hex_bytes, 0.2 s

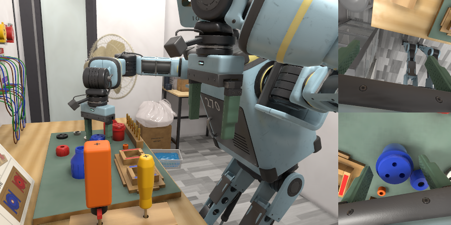R -229 310 790, 0 100 1, -88 0 47, 78. L 80 127 432, 1 100 0, -37 0 93, 110. Base. Camera 383, 1 25 97, 100 -5 0

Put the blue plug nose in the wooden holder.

8007FF8058087FB7FC8BA800800800800800800000800800800
